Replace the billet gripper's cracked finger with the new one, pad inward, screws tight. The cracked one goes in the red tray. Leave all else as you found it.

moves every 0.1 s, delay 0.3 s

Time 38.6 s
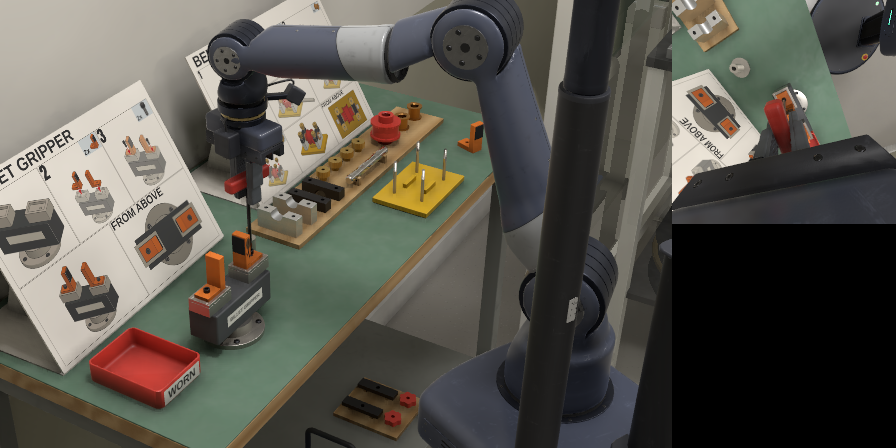C532 R472706599501600501560500420017e547629567

R502499501500557500500
R502499500500557500500
R502499500500557500500
R501500500500557500500
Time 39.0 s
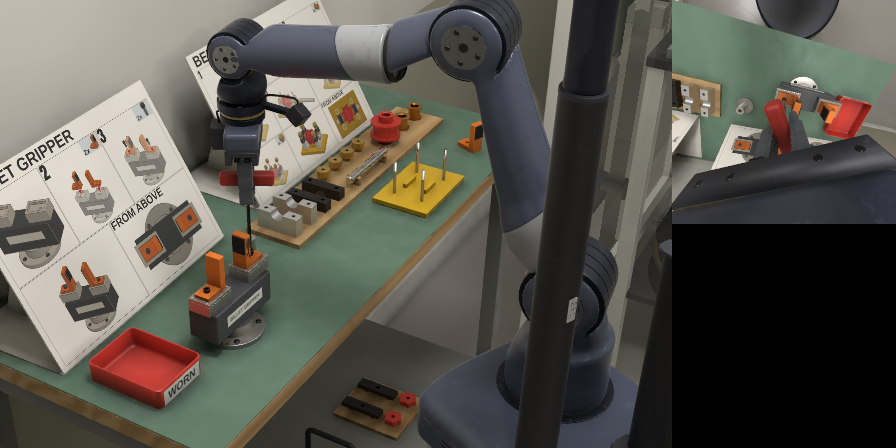C532 R472707599501600500490500401017e547629567

R501500500500557500500
R502499500500558500500
R502499500500557500500
R502499500500558500500
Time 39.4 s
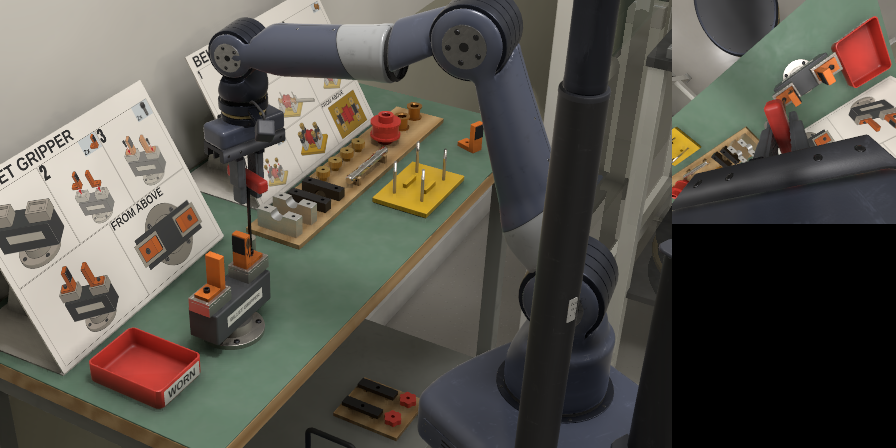C532 R472707600501600499418500442017e547629567

R501499500500557500500
R501499500500556500500
R502500500500557500500
R502499500500558500500
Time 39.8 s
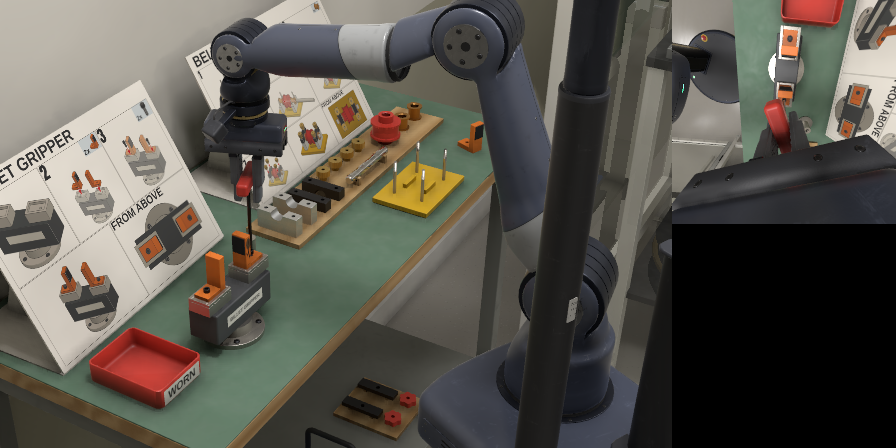C532 R472707600500600499403500525017e547629567

R502499500500558500500
R501500500500554500500
R501503500500533500500
R501505500500508500500
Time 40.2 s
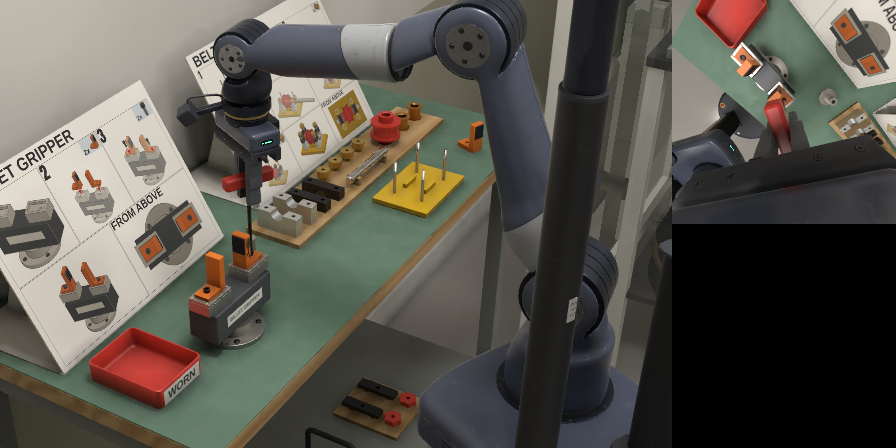C532 R472707600499600499455500589017e548628567

R501503500500478500500
R501500500501455500500
R501500500500445500500
R501500501500443501500
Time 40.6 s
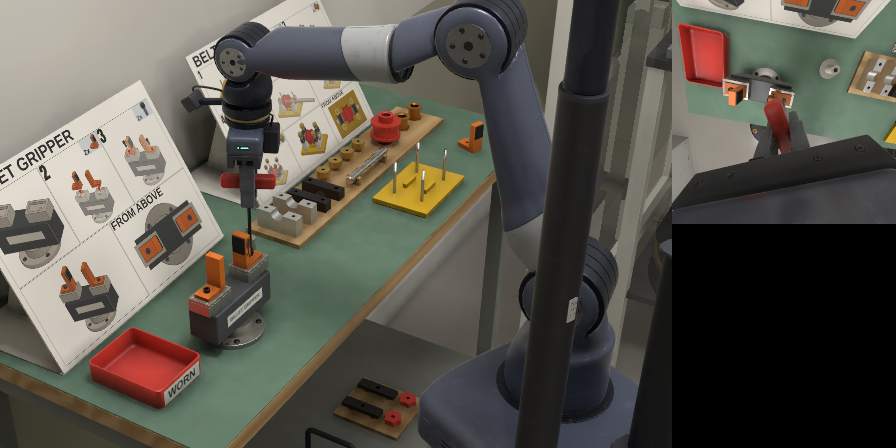C532 R472708599498600500503500600017e548628567

R501500501500443501500
R501500501500444500500
R501500500500443500500
R501500500500442500500
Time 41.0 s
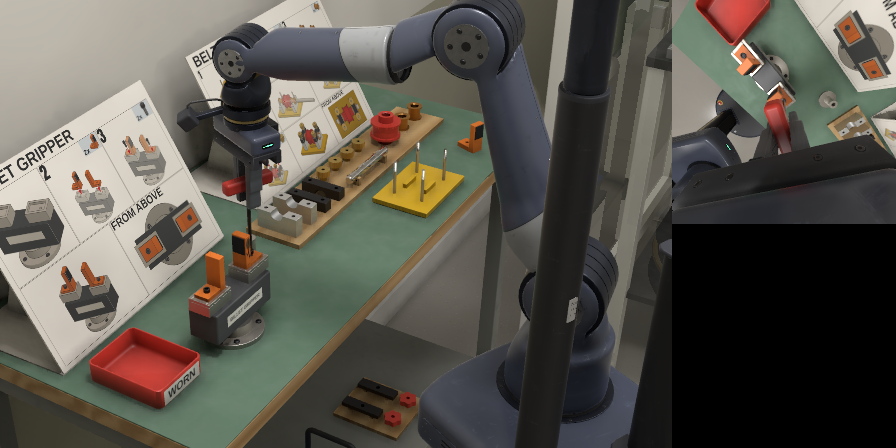C532 R472708600499600499426500568017e547629567

R501500500500443501500
R501500500500442500500
R501500500500442500500
R501500500500443500500
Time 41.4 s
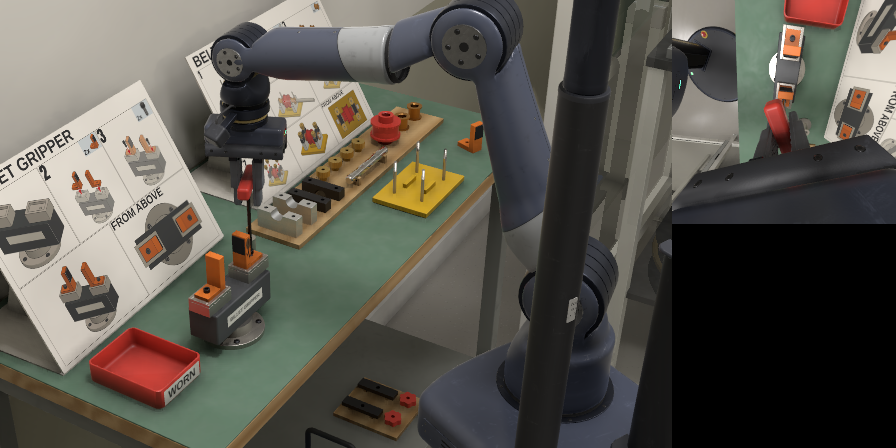C532 R472708600500600499401500489017e547629568

R501500500500443500500
R501500500500443500500
R501500500500443501500
R502500500500442501500
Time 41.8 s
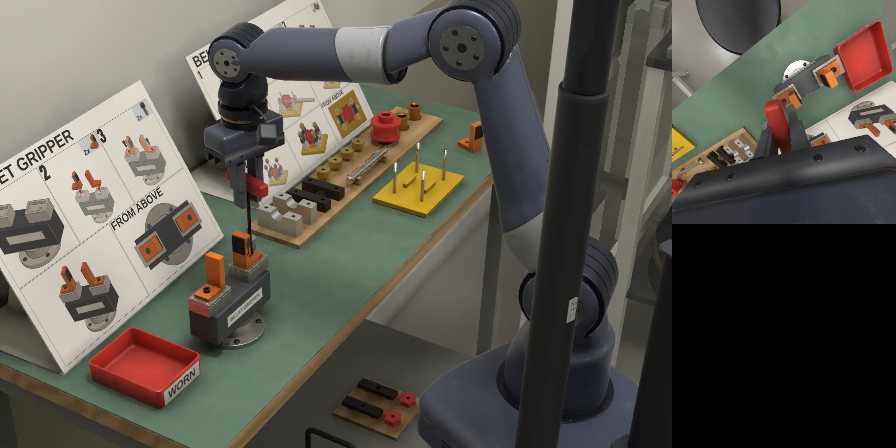C532 R472708599501600499435500424017e546629568

R502500500500443500500
R501500500500443500500
R501500500500443500500
R502500500500448500500
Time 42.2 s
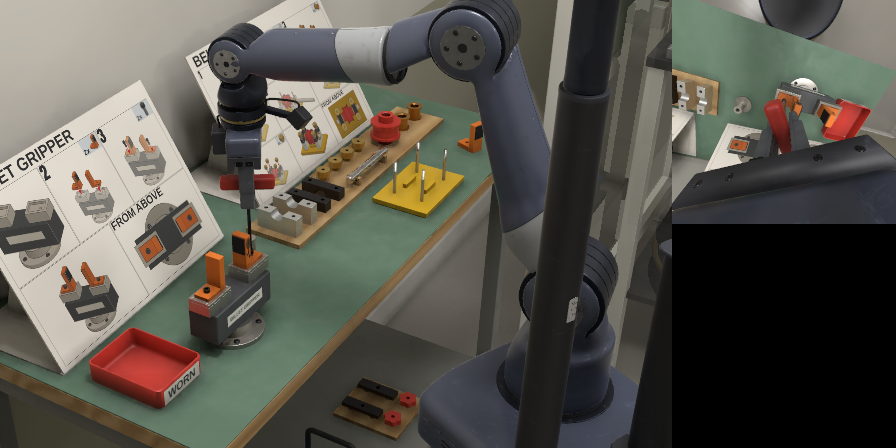C532 R472708599501600500526500403017e546629567

R502500500500467500500
R502500500500487500500
hold
hold
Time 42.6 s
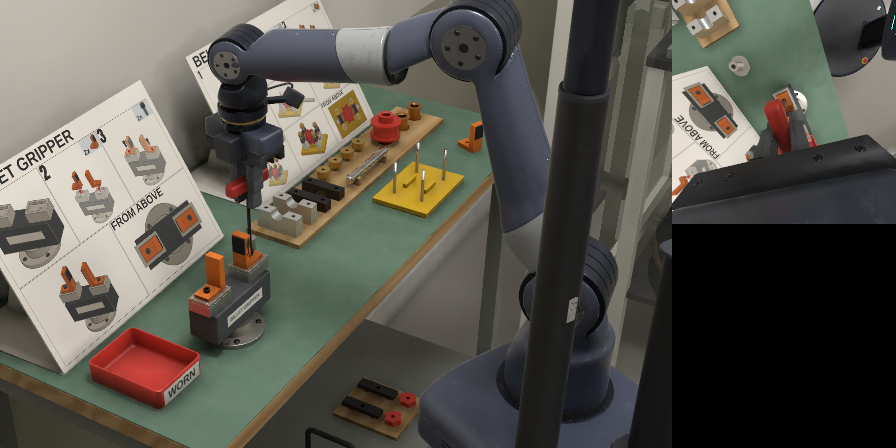C532 R472708599501600501583500445017e547629567

R501496500
R501493500500504500500
R501492500500524500500
R501496501500545500500
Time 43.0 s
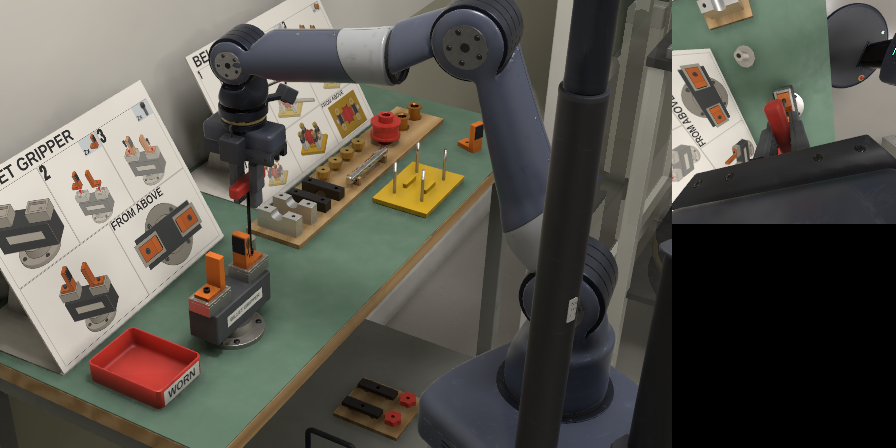C532 R472708599501600501589500455017e547629567

R501499501500555500500
R501500500500557500500
R501499500500557500500
R502499501500557500500
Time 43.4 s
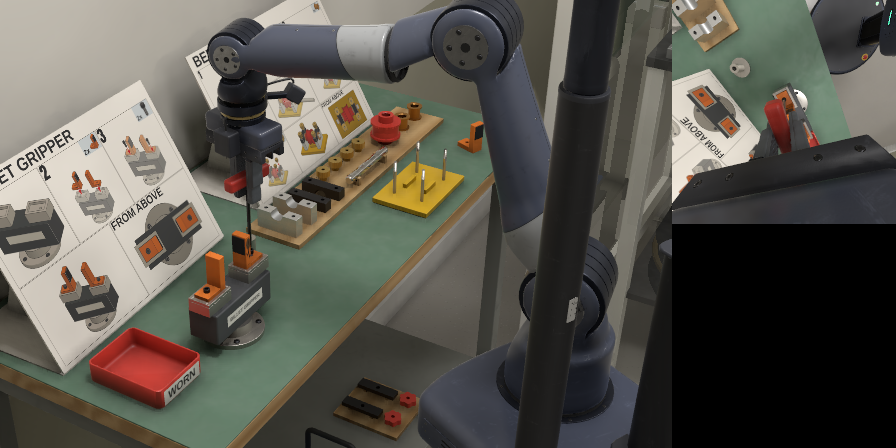C532 R472706599501600501568500427017e547629567

R502499501500557500500
R501500500500557500500
R501500500500557500500
R502500500500557500500
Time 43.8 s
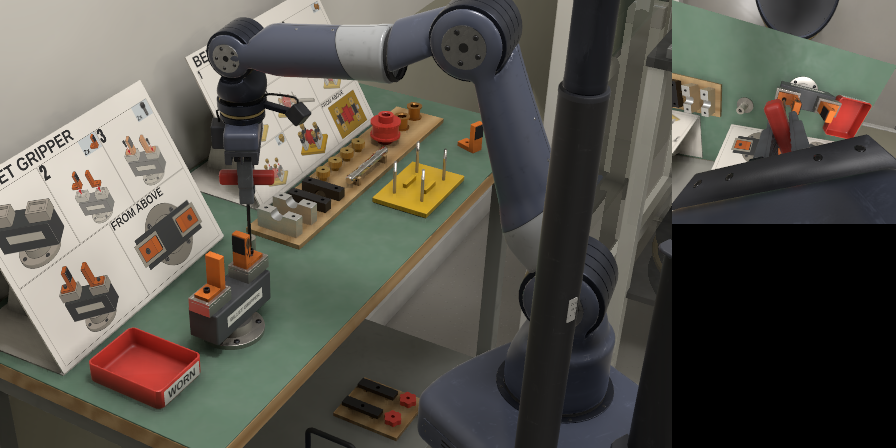C532 R472706600501600500479500402017e547629567

R502499500500557500500
R502499500500557500500
R502499500500557500500
R501499500500557500500
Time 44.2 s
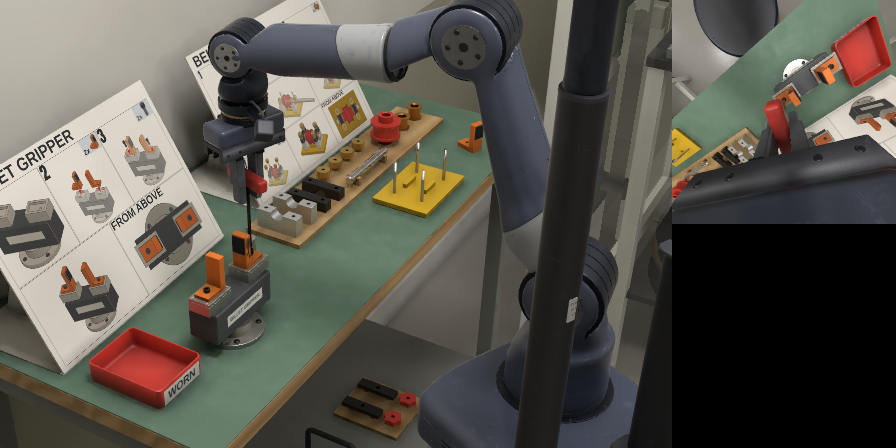C532 R472707600501600499418500443017e547629567

R501499500500556500500
R501499500500557500500
R502499500500557500500
R502499500500557500500
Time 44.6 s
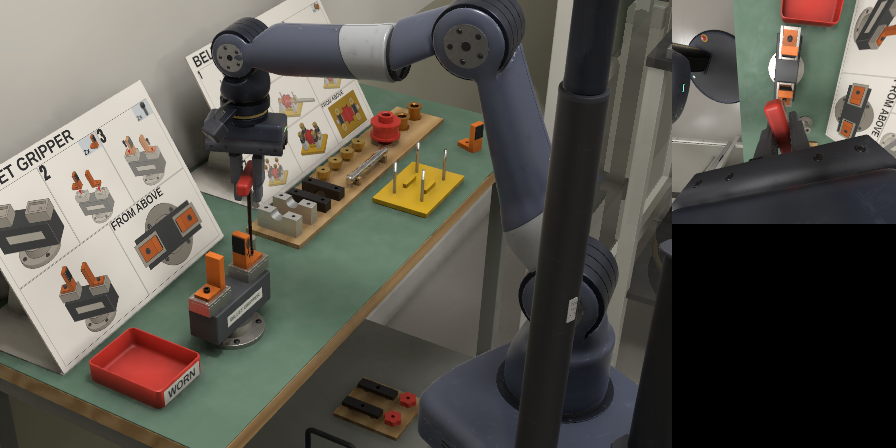C532 R472707600500600499406500535017e548629567

R502500500500558500500
R501500500500554500500
R501502500500534500500
R501505500500508500500
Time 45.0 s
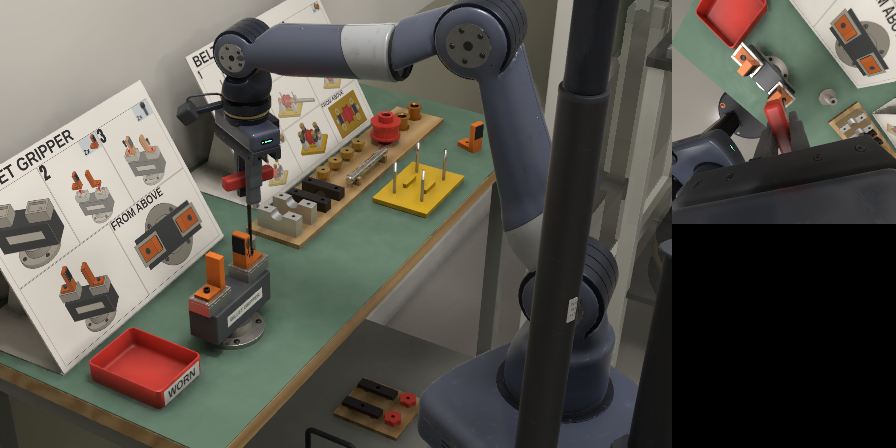C532 R472707600499600499455500589017e548628567

R501504500500477500500
R501501500501453500500
R501500500500443500500
R501500501500441500500
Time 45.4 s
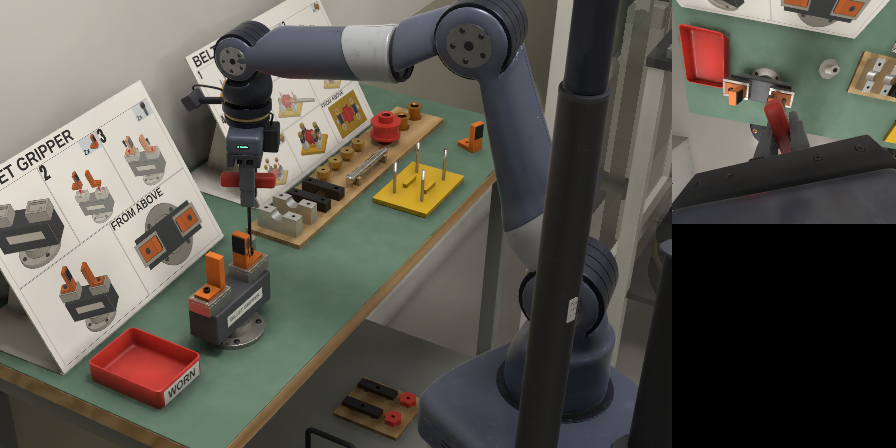C532 R472708599498600500503500600017e548628567

R501500501500441501500
R501500501500441501500
R501500500500441500500
R501500500500441500500
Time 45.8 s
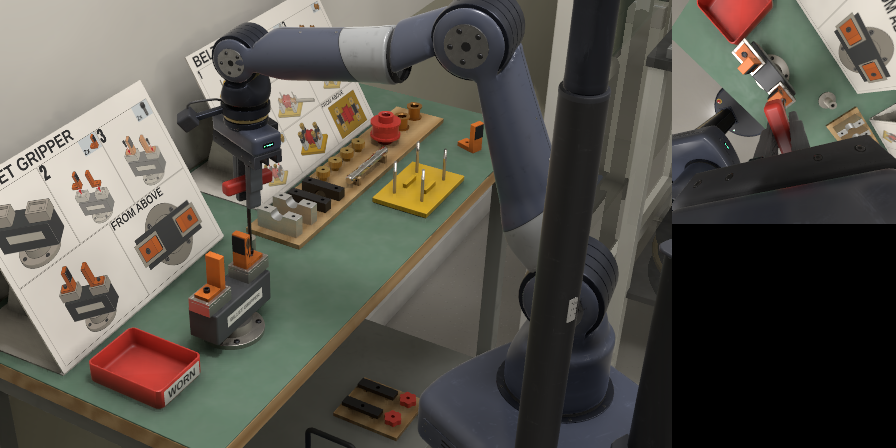C532 R472708599499600499431500573017e547629567

R501500500500440500500
R501500500500440500500
R501500500500441500500
R501500500500441501500
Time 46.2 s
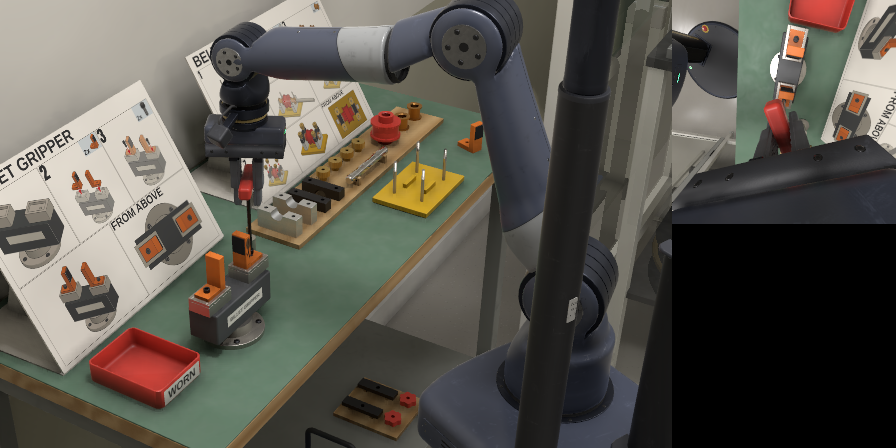C532 R472708600500600499400500494017e547629567

R501500500500442500500
R501500500500441500500
R501500500500440500500
R502500500500441501500
